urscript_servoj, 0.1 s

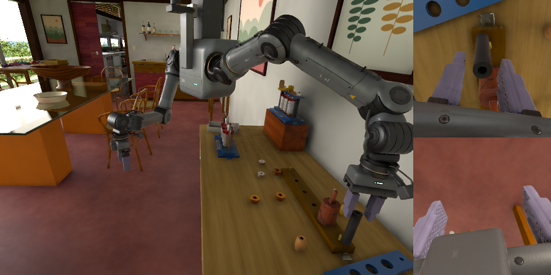R joints 21 -10 -40 84 21 -108 20, 461 42 783, 0 0 -100, 0 -100 0, 94. L joints 143 62 91 67 49 39 -9, 62 838 929, 0 0 -100, 69 -72 0, 40. Torso joints 375. Base. Camera 621 970 1303, -51 -76 -40, -84 54 4
servoj([0.3668, -0.1704, -0.6921, 1.4710, 0.3606, -1.8785, 0.3577]) # right
rq_move(0) # right
servoj([2.4887, 1.0735, 1.5919, 1.1760, 0.8595, 0.6751, -0.1647]) # left
rq_move(147) # left
set_torso([0.375])
set_base([0.000, 0.000, 0.0000])

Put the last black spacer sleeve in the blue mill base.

servoj([2.4394, 1.1104, 1.6571, 1.1657, 0.8203, 0.6469, -0.1816]) # left
